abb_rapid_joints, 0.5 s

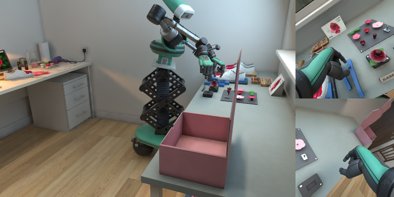R joints 49 138 -63 139 63 -61 108, 262 -536 143, 0 0 -100, 20 -98 0, 13, tips 15 27 124, 15 67 126, 7 43 74, -10 40 66, -22 40 59. L joints 63 1 -77 104 22 -87 74, 387 -204 76, -6 -19 -98, -95 32 0, 13, tips 15 -27 124, 15 -67 126, 7 -44 74, -10 -41 66, -21 -39 59. Torso joints 202. Base. Camera 51 -1978 519, -10 94 -34, 99 10 -2
T_ROB_R: MoveAbsJ [49.3,137.6,-62.8,139.5,63.4,-60.5,107.6], vmax, fine, tool0;
T_ROB_R: g_MoveTo 13.3;
T_ROB_R: Set_thumb [14.9,26.9,124.4];
T_ROB_R: Set_index [14.9,67.0,125.5];
T_ROB_R: Set_middle [6.6,43.4,74.0];
T_ROB_R: Set_ring [-9.9,39.8,65.9];
T_ROB_R: Set_little [-21.5,39.5,59.3];
T_ROB_L: MoveAbsJ [62.7,1.2,-77.0,104.4,22.2,-86.6,73.7], vmax, fine, tool0;
T_ROB_L: g_MoveTo 13.3;
T_ROB_L: Set_thumb [15.0,-27.0,124.2];
T_ROB_L: Set_index [15.4,-67.0,125.7];
T_ROB_L: Set_middle [6.6,-43.5,73.7];
T_ROB_L: Set_ring [-10.2,-40.7,65.7];
T_ROB_L: Set_little [-21.1,-39.1,59.3];
Set_torso [201.7];
Set_base [0.0,0.0,0.0];

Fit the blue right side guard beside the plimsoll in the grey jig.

T_ROB_R: g_MoveTo 12.7;
T_ROB_R: Set_thumb [14.2,26.9,124.4];
T_ROB_R: Set_index [14.5,66.7,125.5];
T_ROB_R: Set_middle [6.6,43.4,74.1];
T_ROB_R: Set_ring [-9.9,39.7,65.8];
T_ROB_R: Set_little [-21.5,39.6,59.1];
T_ROB_L: MoveAbsJ [60.2,1.5,-78.8,99.3,19.8,-80.8,73.4], vmax, fine, tool0;
T_ROB_L: g_MoveTo 13.2;
T_ROB_L: Set_thumb [15.2,-26.8,124.2];
T_ROB_L: Set_index [15.4,-66.4,125.7];
T_ROB_L: Set_middle [6.6,-43.6,73.8];
T_ROB_L: Set_ring [-10.3,-40.7,64.9];
T_ROB_L: Set_little [-21.6,-38.9,59.5];
Set_base [0.0,-0.1,0.0];
